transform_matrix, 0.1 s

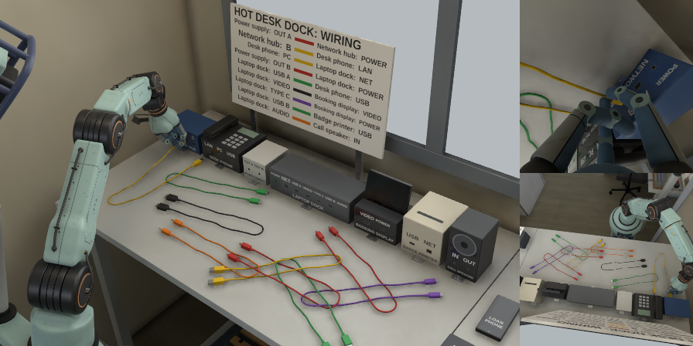R 609 294 45, 28 0 -96, 96 -1 28, 15, tips 0 29 102, 8 3 147, -10 3 147. Base. Camera -504 -1129 1179, 59 56 -58, 65 -75 -7
matrix: 0.009 0.960 0.281 0.609 1.000 -0.009 -0.001 0.294 0.002 0.281 -0.960 0.045; gripper: 0.015; thumb: 0.000 0.029 0.102; index: 0.008 0.003 0.147; middle: -0.010 0.003 0.147
base: 0.000 0.000 0.000

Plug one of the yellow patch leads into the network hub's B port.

matrix: 0.008 0.959 0.282 0.615 1.000 -0.008 -0.001 0.293 0.001 0.282 -0.959 0.044; gripper: 0.014; thumb: 0.000 0.028 0.102; index: 0.006 0.004 0.147; middle: -0.006 0.006 0.146
